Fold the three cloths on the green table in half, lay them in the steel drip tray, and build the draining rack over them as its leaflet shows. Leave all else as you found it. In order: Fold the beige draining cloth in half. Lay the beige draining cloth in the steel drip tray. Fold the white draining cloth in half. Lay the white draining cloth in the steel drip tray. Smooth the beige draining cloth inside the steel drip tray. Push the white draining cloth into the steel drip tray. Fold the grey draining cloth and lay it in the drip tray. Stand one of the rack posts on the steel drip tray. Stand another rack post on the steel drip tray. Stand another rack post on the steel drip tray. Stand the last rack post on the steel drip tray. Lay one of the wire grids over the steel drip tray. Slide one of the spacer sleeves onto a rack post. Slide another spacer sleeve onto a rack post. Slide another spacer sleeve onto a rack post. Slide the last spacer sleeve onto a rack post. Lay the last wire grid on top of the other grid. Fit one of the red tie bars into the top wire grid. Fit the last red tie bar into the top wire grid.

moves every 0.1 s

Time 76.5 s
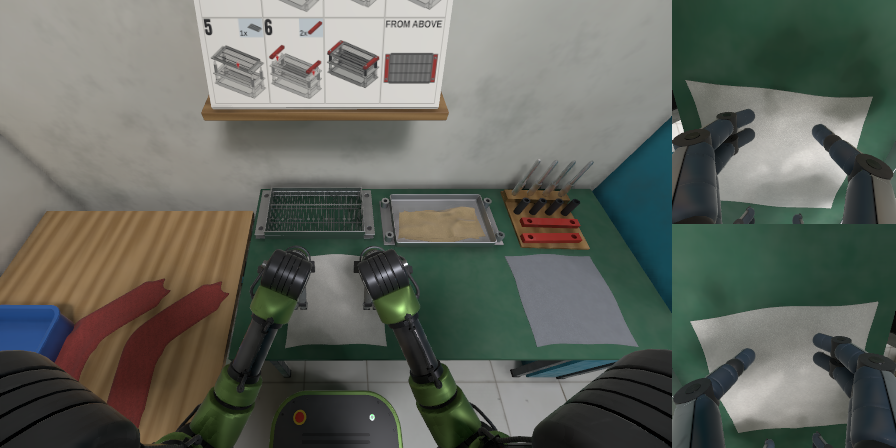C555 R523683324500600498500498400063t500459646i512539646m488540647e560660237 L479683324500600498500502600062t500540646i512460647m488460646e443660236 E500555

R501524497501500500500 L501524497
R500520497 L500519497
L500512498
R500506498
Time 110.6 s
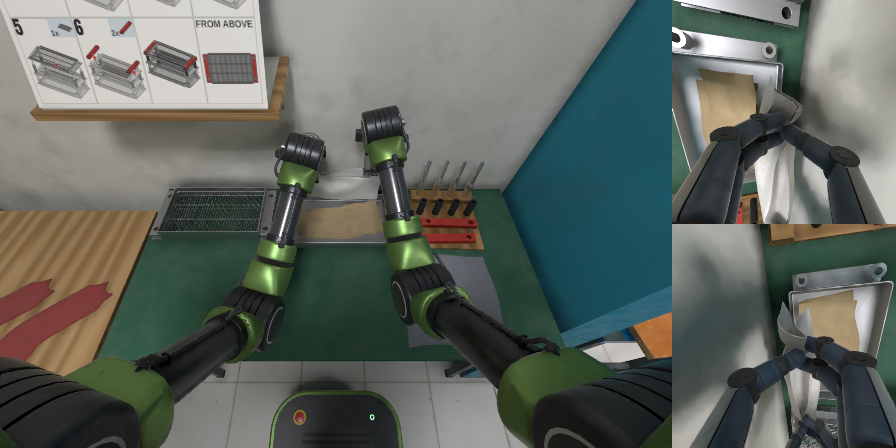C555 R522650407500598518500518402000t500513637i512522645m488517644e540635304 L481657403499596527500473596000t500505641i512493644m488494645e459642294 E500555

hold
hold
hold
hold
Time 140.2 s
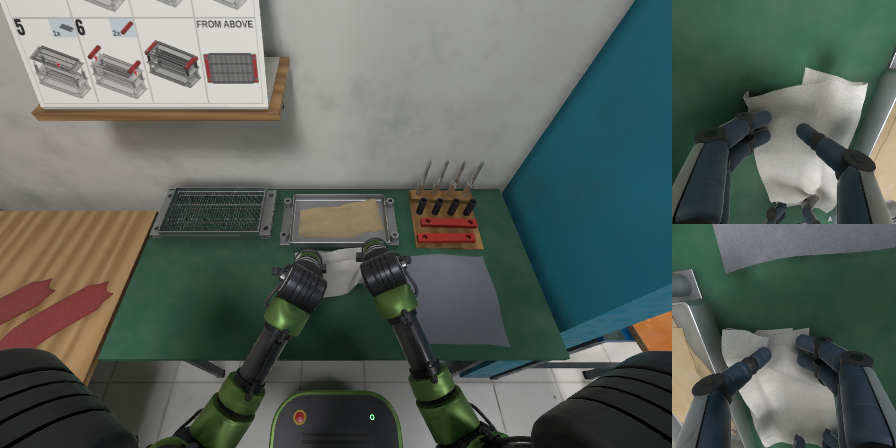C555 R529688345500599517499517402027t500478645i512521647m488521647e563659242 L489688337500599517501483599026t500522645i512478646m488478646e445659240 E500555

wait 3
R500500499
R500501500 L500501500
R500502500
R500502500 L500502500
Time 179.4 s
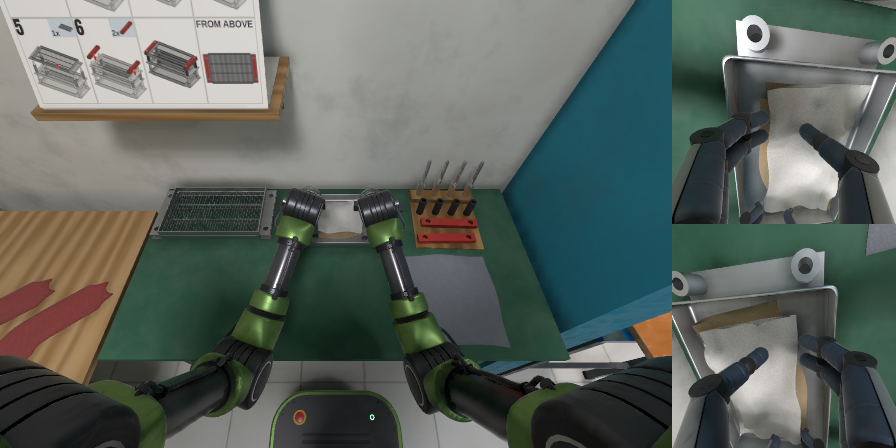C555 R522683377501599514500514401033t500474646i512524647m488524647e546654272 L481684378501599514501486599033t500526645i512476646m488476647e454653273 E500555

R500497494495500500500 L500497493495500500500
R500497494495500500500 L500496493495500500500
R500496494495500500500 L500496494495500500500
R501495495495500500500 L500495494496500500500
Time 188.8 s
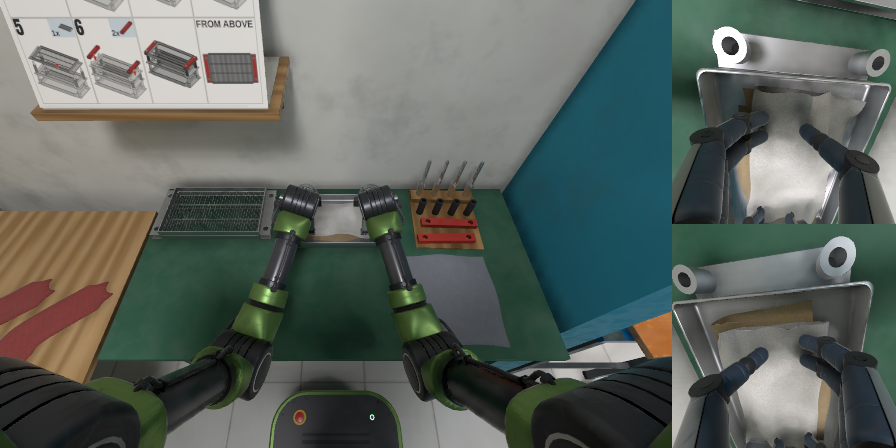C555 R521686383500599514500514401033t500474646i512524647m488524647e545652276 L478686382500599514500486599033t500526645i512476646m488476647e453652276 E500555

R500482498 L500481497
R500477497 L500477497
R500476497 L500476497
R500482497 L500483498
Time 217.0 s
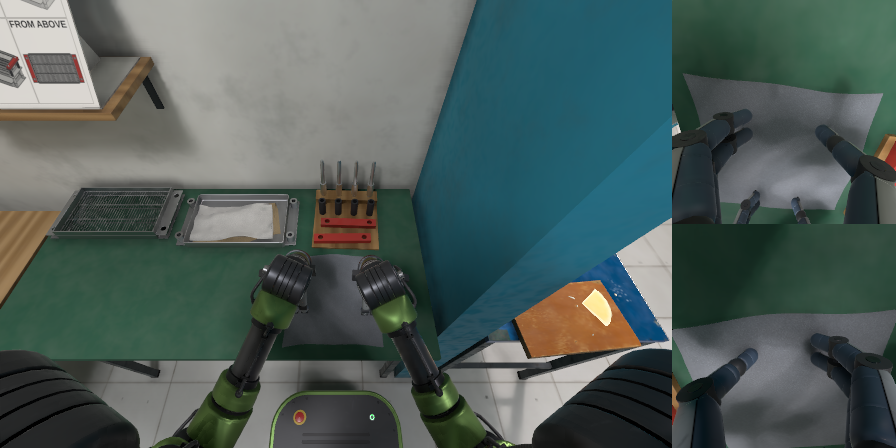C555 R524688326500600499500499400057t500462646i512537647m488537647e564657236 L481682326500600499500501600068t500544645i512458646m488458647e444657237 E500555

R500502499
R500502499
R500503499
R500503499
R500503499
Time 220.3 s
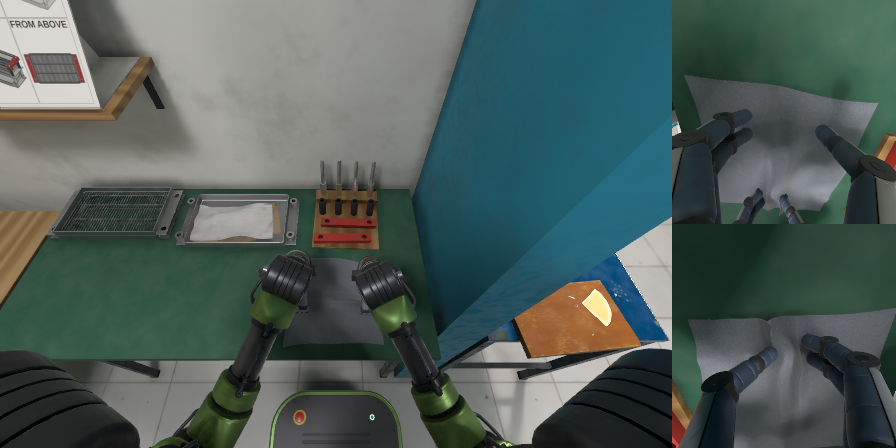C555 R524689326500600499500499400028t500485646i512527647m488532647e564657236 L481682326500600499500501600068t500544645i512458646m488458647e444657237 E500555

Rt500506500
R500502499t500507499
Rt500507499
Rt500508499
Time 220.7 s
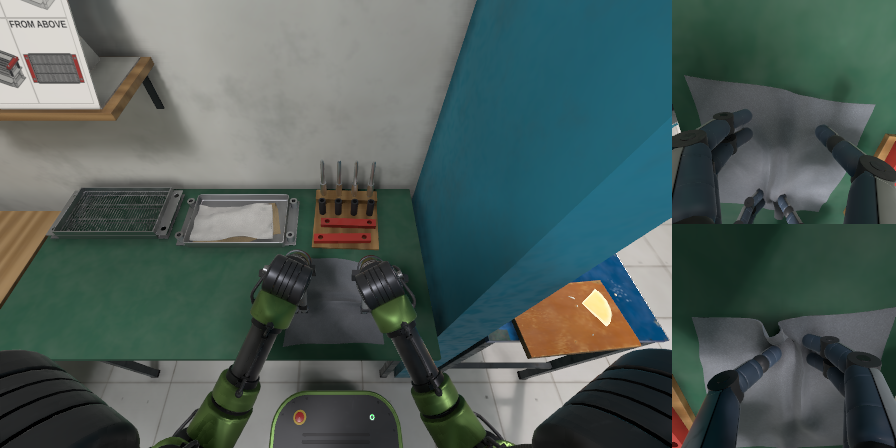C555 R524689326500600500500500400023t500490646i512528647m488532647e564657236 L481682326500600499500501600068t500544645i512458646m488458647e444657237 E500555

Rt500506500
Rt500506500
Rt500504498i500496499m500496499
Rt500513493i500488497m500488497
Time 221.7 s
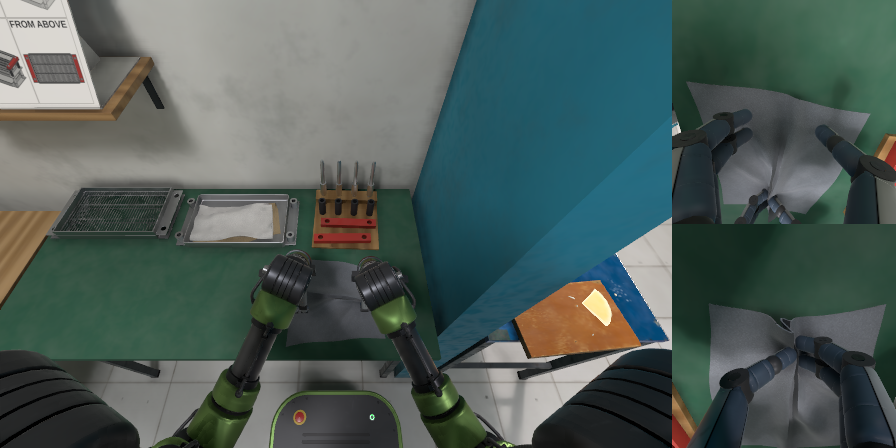C555 R524690326500600499500499400000t500504641i512520645m488522645e564657236 L481682326500600499500501600068t500544645i512458646m488458647e444657237 E500555

Ri500485496
Rt500514492
hold
Rm500487496
hold
Rt500515491i500484495
R500499500
R500496501
R500491502
R500487503m500486496
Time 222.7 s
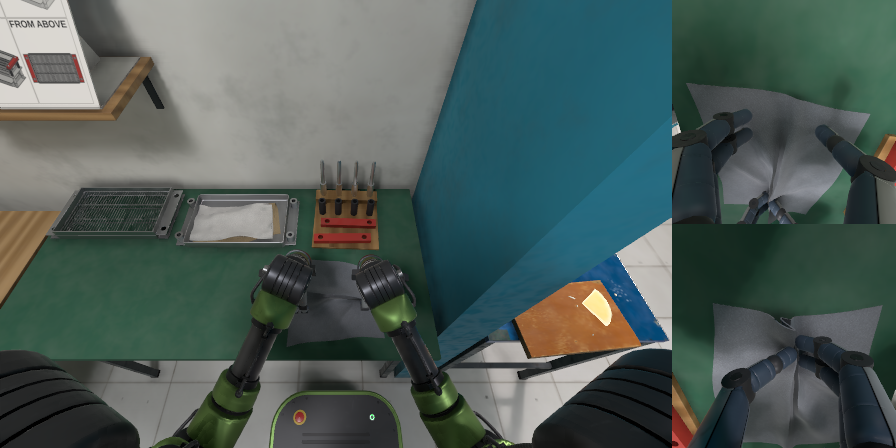C555 R524688327500600499500499400000t500505642i512520646m488522645e564657237 L481682326500600499500501600068t500544645i512458646m488458647e444657237 E500555

R499484503500501500500
R499484503
R499484503
R500484502
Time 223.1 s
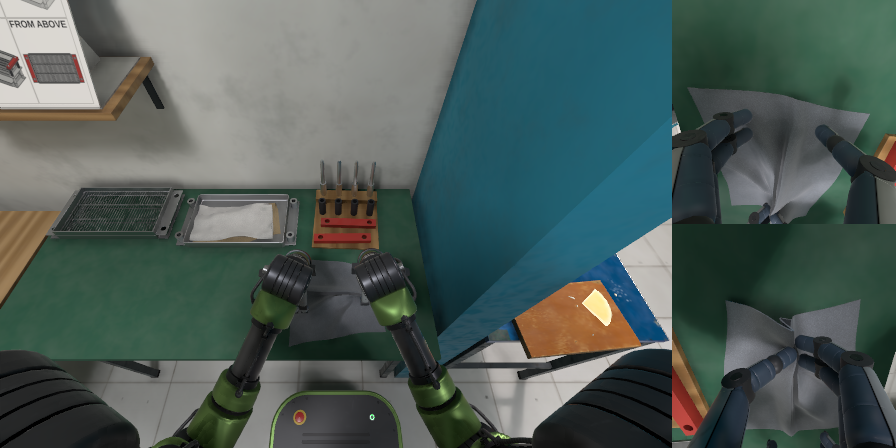C555 R523683328500600499499499400000t500505642i512520646m488522646e562657239 L481682326500600499500501600068t500544645i512458646m488458647e444657237 E500555

R500486502
R500489501
R500493501
hold
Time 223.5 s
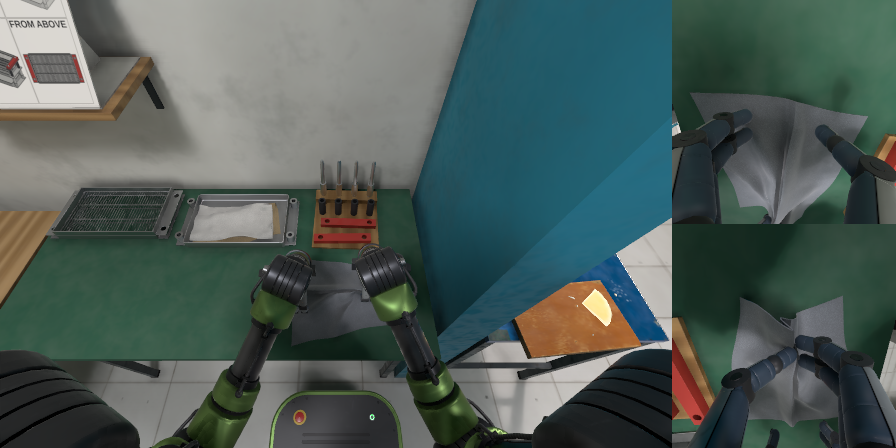C555 R523679329500600499499499400000t500505642i512520646m488522646e561658241 L481682326500600499500501600068t500544645i512458646m488458647e444657237 E500555

hold
hold
L503500498t500495500i500505500m500504499
L506501498
L509503497499501501500t500495500m500505499
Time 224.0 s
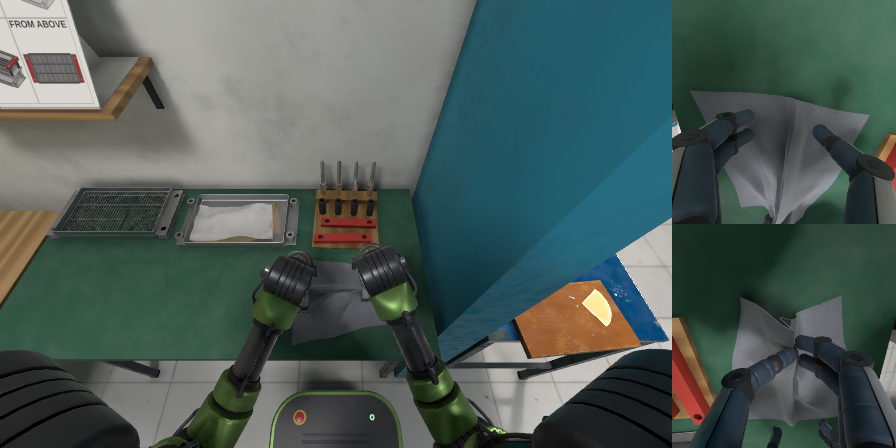C555 R523679329500600499499499400000t500505642i512520646m488522646e561658242 L482683326500600499500501600061t500540645i512461646m488461646e444657237 E500555

L510504497t500497500m500503500
L509506497t500490499i500508500m500508500
R500499499 L507507498t500497500i500503500m500502500
L504508498t500501500i500501500m500500501
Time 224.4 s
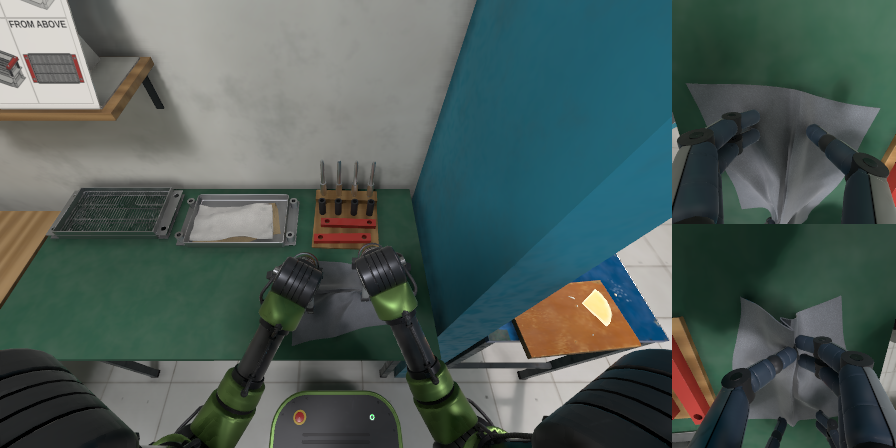C555 R517678328500600499498499400000t500505642i512520646m488522646e554656240 L479683324499600498502502600050t500534645i512466646m488466646e437656238 E500555

L502509499
L501509499
L501508499m500499500
L500505499
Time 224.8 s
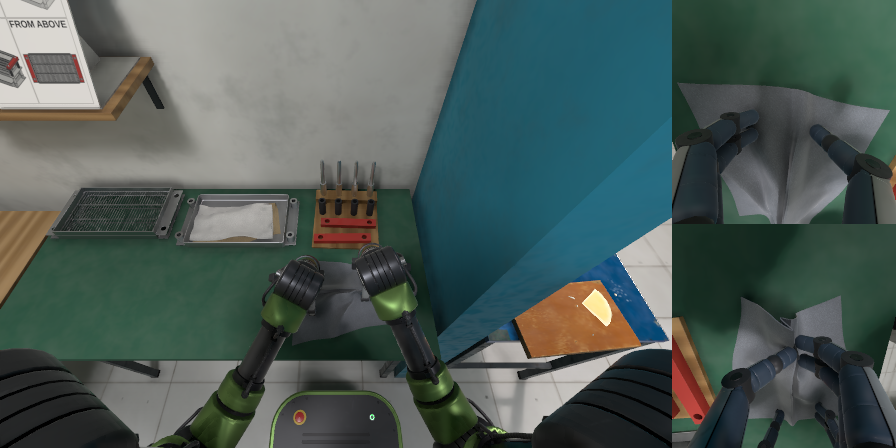C555 R523679329500600499499499400000t500505642i512520646m488522646e561658242 L486688325499600498501502600056t500537645i512465646m488464647e444657238 E500555

hold
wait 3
L500500499
L500501499
L500502499
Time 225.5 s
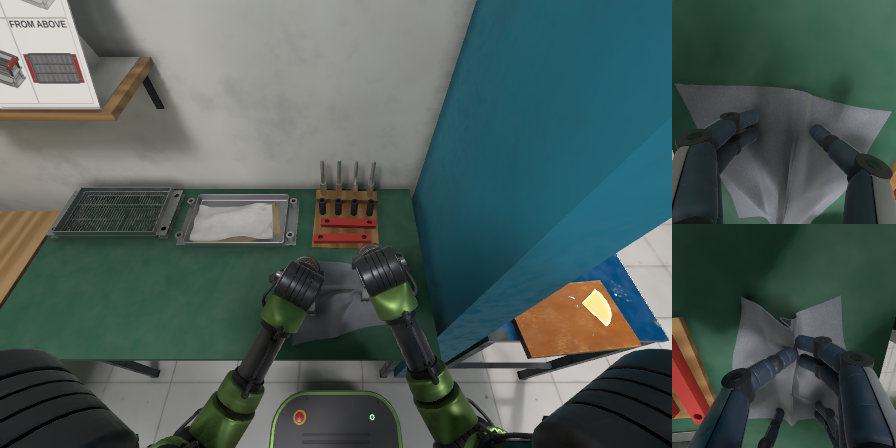C555 R523679329500600499499499400000t500505642i512520646m488522646e561658242 L486689325499600498501502600056t500537645i512464646m488463647e444657237 E500555

L500503499
L500503499
L500503499
L500503499
hold
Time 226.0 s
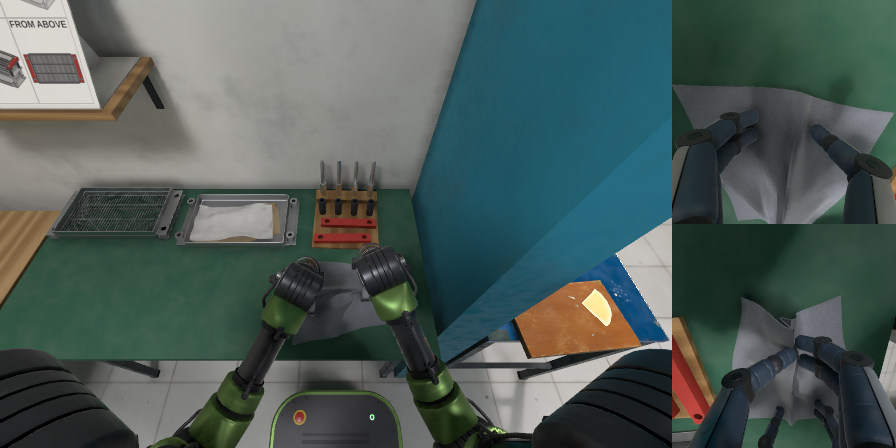C555 R523679329500600499499499400000t500505642i512520646m488522646e561658242 L486689325499600499501501600056t500537645i512464646m488463647e443657237 E500555

hold
L500502499t500500501m500501500
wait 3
Lt500495500i500505500m500505500
hold
L500502499m500505500
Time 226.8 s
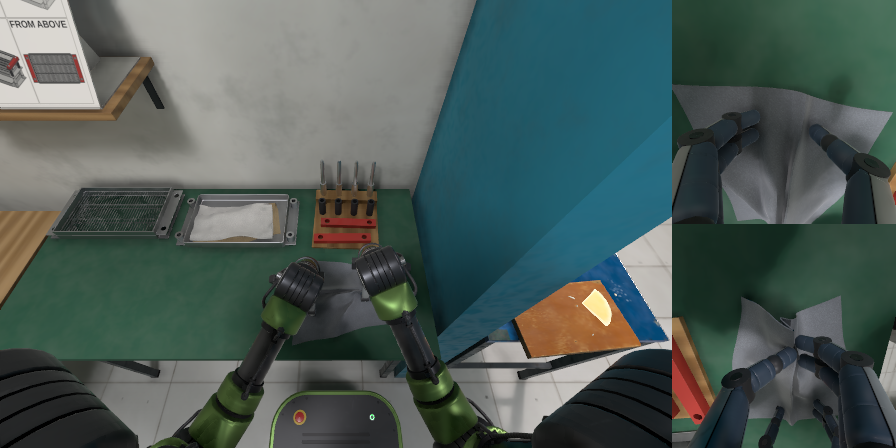C555 R523679329500600499499499400000t500505642i512520646m488522646e561658242 L486689325499600499501501600053t500536646i512467646m488465647e443657237 E500555

Lt500499500i500504500m500505500
Li500504501m500505500
Li500504501m500505500
Li500505500m500505500
Li500506500m500506500
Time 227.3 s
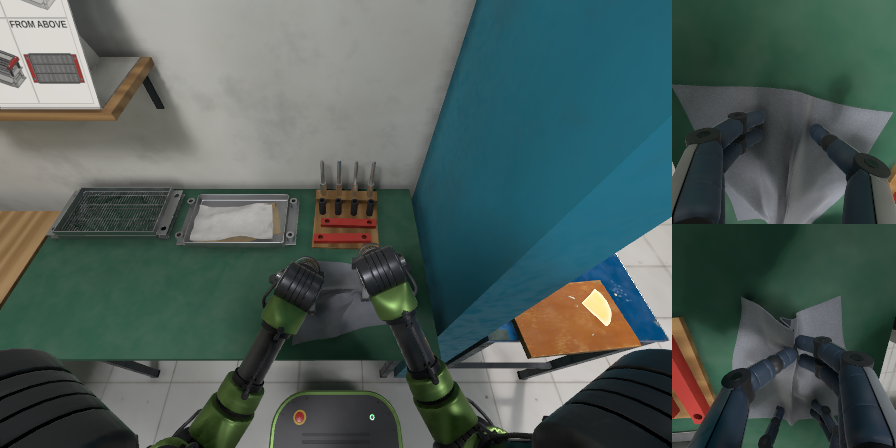C555 R523679329500600499499499400000t500505642i512520646m488522646e561658242 L486689325499600499501501600049t500537646i512471647m488469647e443657237 E500555

Lt500499500m500506500
Li500506500m500506500
Li500506500
L500502499i500506500m500503500
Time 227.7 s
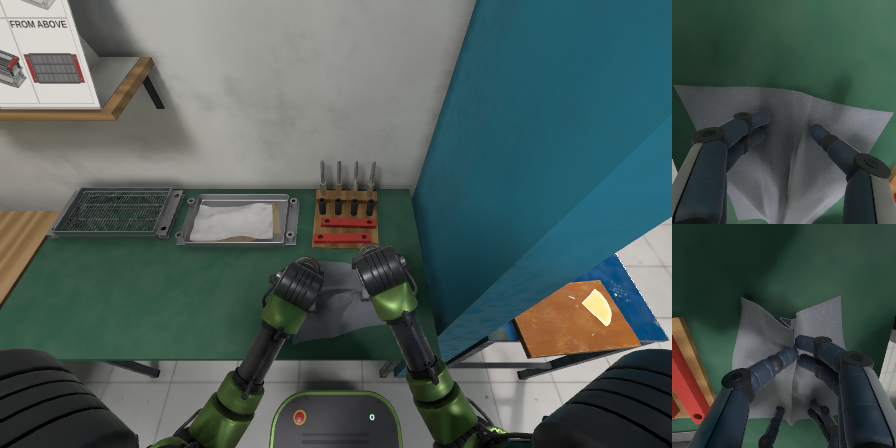C555 R523679329500600499499499400000t500505642i512520646m488522646e561658242 L486689325499600499501501600046t500537646i512477647m488471647e443657237 E500555

Lt500499500i500506500m500502500
Li500506499m500502499
Li500507499
hold
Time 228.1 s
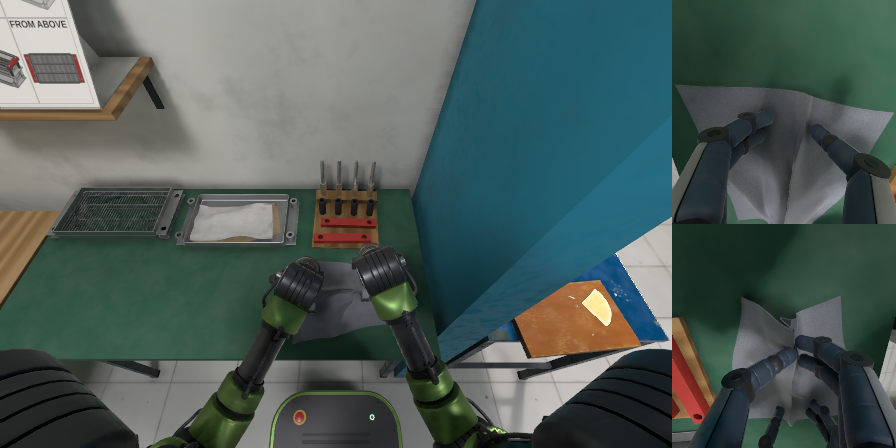C555 R523679329500600499499499400000t500505642i512520646m488522646e561658242 L486689325499600499501501600044t500537646i512480647m488472647e443657237 E500555

L500501499i500506500
Li500505500
L500502499i500505500
Li500506500
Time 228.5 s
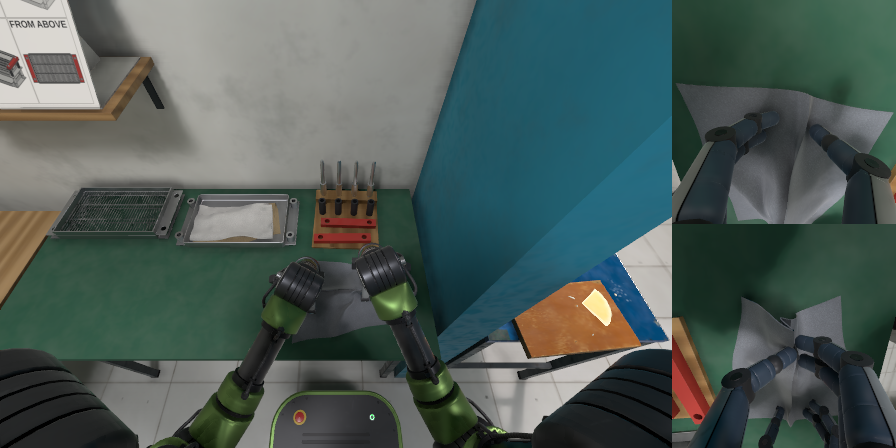C555 R523679329500600499499499400000t500505642i512520646m488522646e561658242 L486689325499600499501501600040t500537646i512486647m488473646e443657237 E500555

Li500501499
Lt500490499i500508497m500507499
L500502500t500481496i500514494m500514497
Lt500474493i500518492m500518495
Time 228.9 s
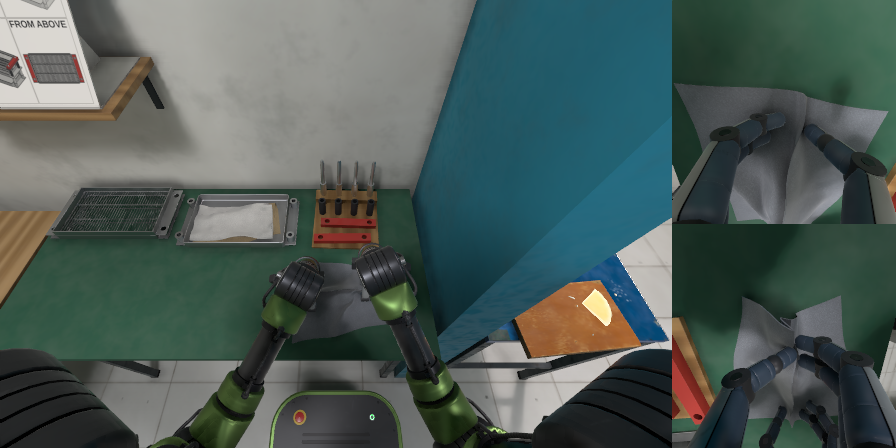C555 R523679329500600499499499400000t500505642i512520646m488522646e561658242 L486690325499600499501501600021t500527644i512496644m488481645e444657237 E500555

Lt500477493i500516494m500516495
L500500498t500484495i500513496m500514496
L500501499t500490497i500511497m500510498
L500502499t500489496i500512496
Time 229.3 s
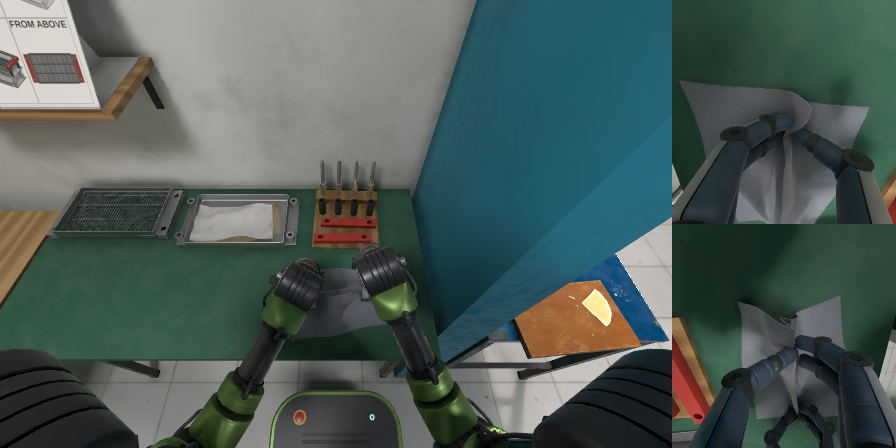C555 R523679329500600499499499400000t500505642i512520646m488522646e561658242 L486690325499600499501501600000t500515641i512503642m488496641e443657237 E500555

Lt500487495i500513495m500506499
Li500513495
Lt500486495i500514495
Lm500506498
Lt500485494
Lt500484493
Li500513493m500506497
R500498500 L500500500t500483493
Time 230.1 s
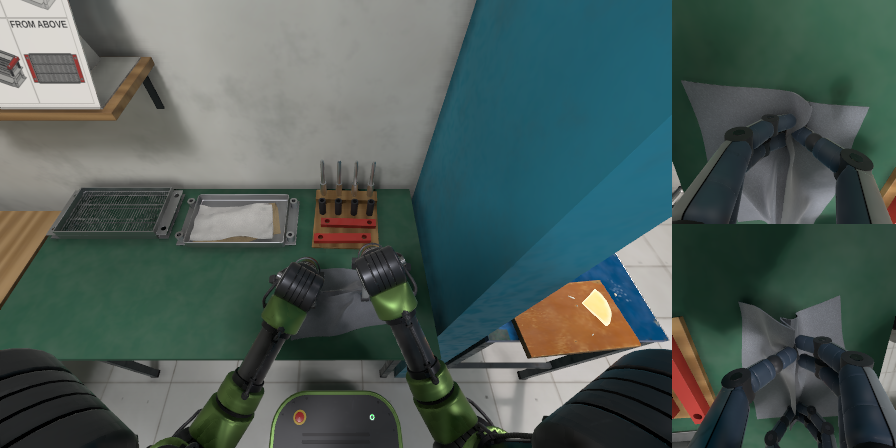C555 R523679329500600499499499400000t500505642i512520646m488522646e561658242 L486690325499600499501501600000t500516643i512504644m488498642e443657237 E500555

R500496500 L500496499
R499494501 L500491499500500499500
R499492501 L500486499
R500490501 L499481499m500506497
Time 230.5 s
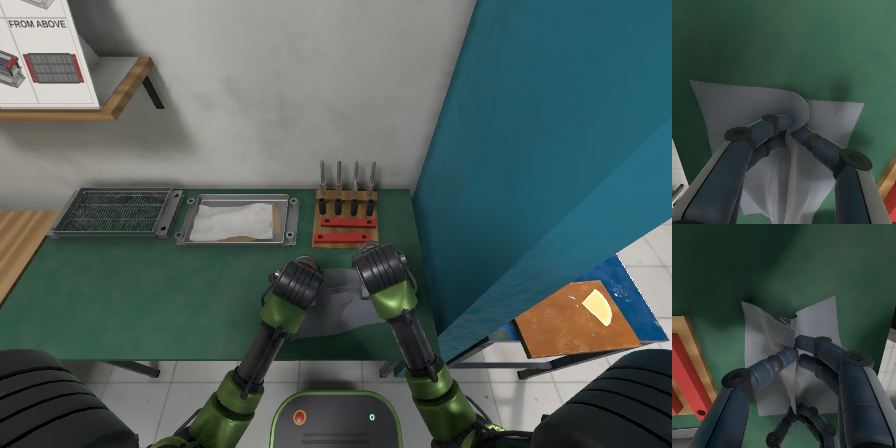C555 R517675328500600499498499400000t500505642i512520646m488522646e553656241 L479685324500600499502501600000t500516643i512504644m488498642e437656237 E500555

R500489501 L499479499
R500487501 L499477499501499500500
R500486501501499499500 L499476500
R500485502 L499475500
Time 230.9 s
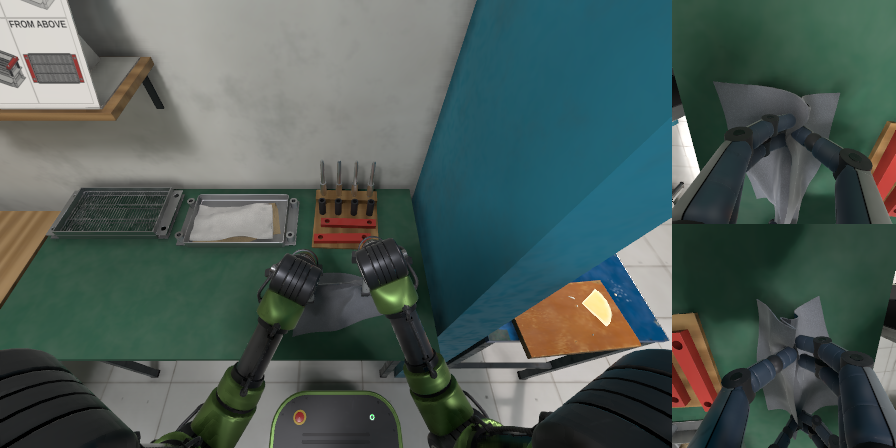C555 R523674330500600499499499400000t500505642i512520646m488522646e559658245 L485680325500600499500501600000t500516643i512504644m488499642e445657239 E500555

R500484502 L499475499
R500483502500500500500 L498475500
R500482502 L498475500
R500481502 L498475501
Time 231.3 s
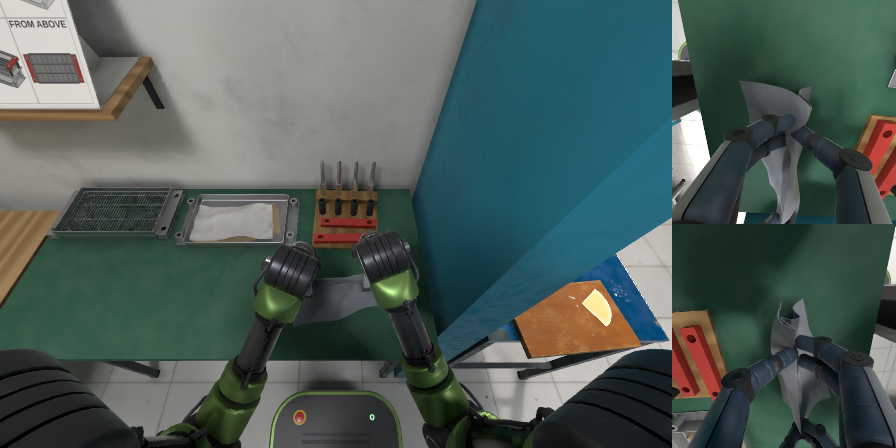C555 R517666330500600500499500400000t500505642i512520646m488522646e550656247 L478669324500600500501500600000t500516643i512504644m488499642e440656242 E500555

R500481502 L498475502
R500482502 L498476502
R500482502 L498478502
R500483501 L498480502
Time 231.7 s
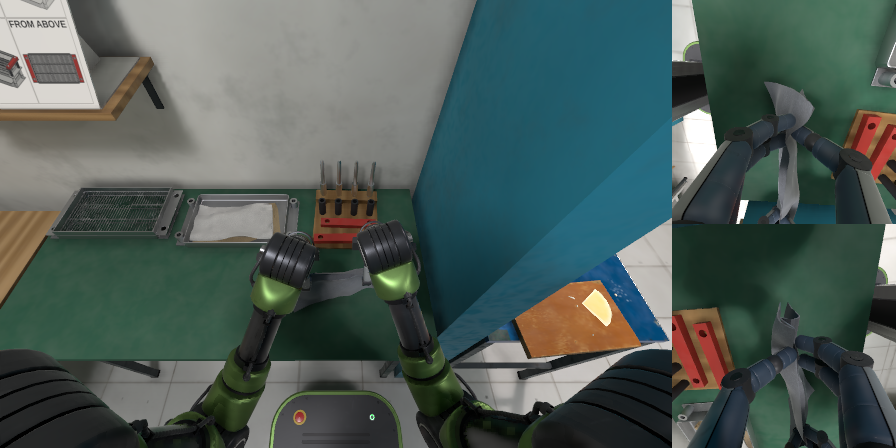C555 R517660331500600500499500400000t500505642i512520646m488522646e548656251 L478661325500600500501500600000t500516643i512504644m488498642e443656247 E500555

R500484501 L498481502
R500486501 L498484502
R500488501 L498487501
L499492501
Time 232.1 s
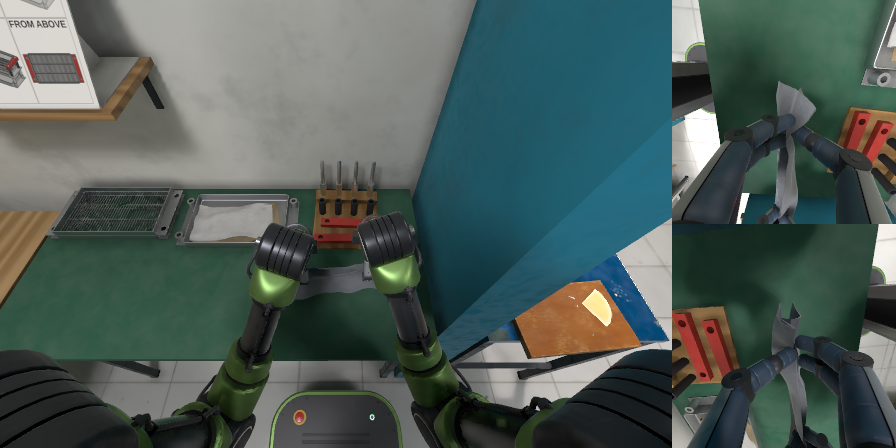C555 R517655331500600500499500400000t500505642i512520646m488522646e546655255 L477656326500600500501500600000t500516643i512504644m488498642e445656251 E500555

R501496499 L499495500
R501498499
hold
hold
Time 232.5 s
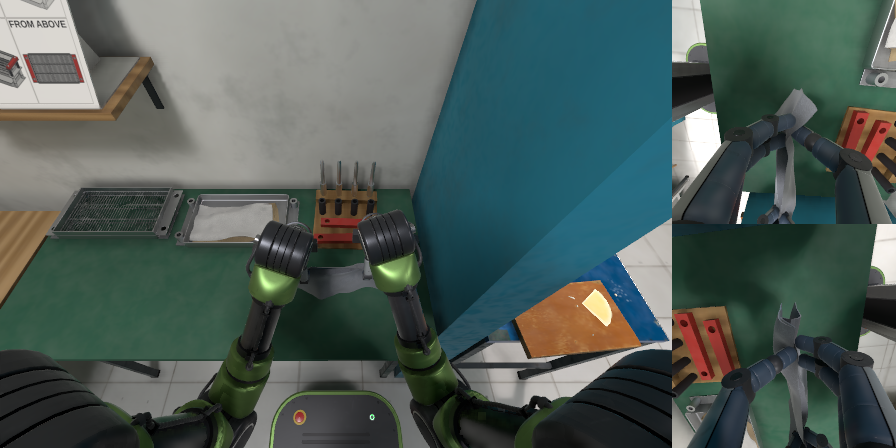C555 R517654331500600500499500400000t500505642i512520646m488522646e546655256 L477655326500600499501501600000t500516643i512504644m488498642e446656252 E500555

L500500499
hold
hold
hold
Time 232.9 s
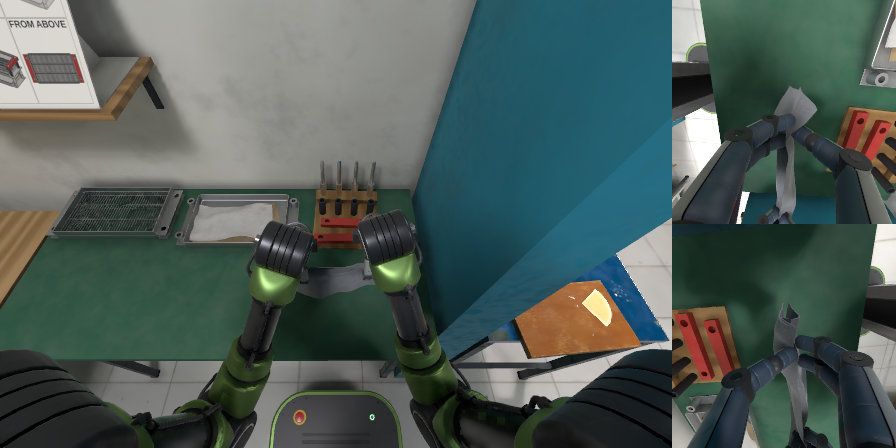C555 R517654331500600500499500400000t500505642i512520646m488522646e546655256 L477655326500600499501501600000t500516643i512504644m488498642e446656252 E500555

hold
hold
hold
hold
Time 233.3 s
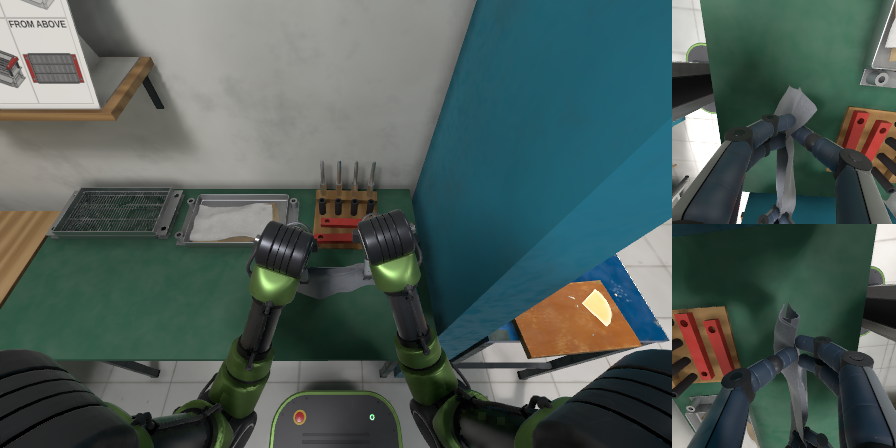C555 R517654331500600500499500400000t500505642i512520646m488522646e546655256 L477655326500600499501501600000t500516643i512504644m488498642e446656252 E500555

hold
hold
hold
hold
B500502500
